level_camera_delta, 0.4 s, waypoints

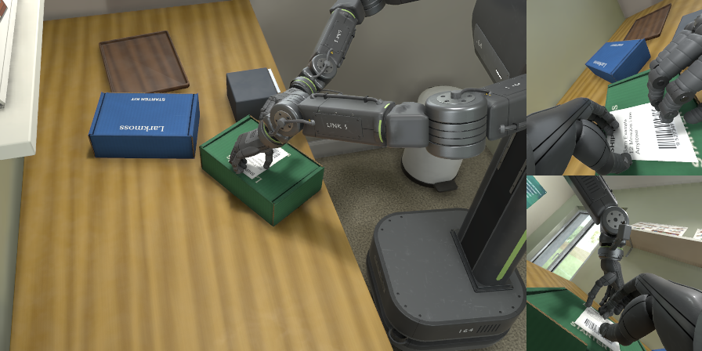R 44 850 896, -37 65 -66, -46 -75 -48, 21, tips 12 22 105, 18 56 105, 3 55 105, -10 57 102, -23 58 92. L -5 868 825, 10 99 4, 96 -9 -26, 36, tips 13 -15 104, 18 -65 106, 3 -62 105, -10 -64 102, -23 -66 92. Base. Camera 958, 1 74 67, 100 -1 0

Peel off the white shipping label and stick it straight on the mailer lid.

R497489515500500500499t500500500i500499500m500500500r500500500l500500500 L500500498500500498507t500500500i501503500m499485503r500500500l500500500 B500500500
